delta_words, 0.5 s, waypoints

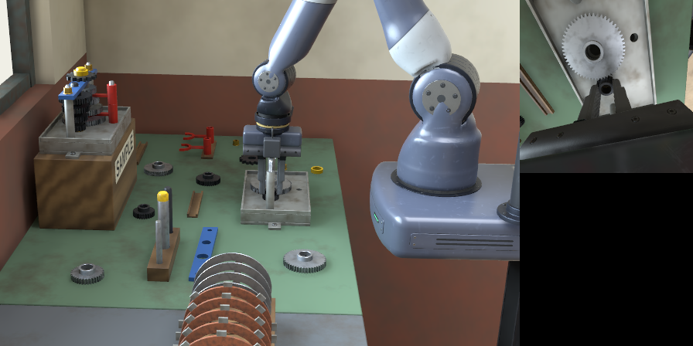R 34 619 1526, 0 100 0, 100 0 -3, 23. Camera 669, 1 36 93, 100 -2 0

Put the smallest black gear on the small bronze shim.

R right 0 open 10
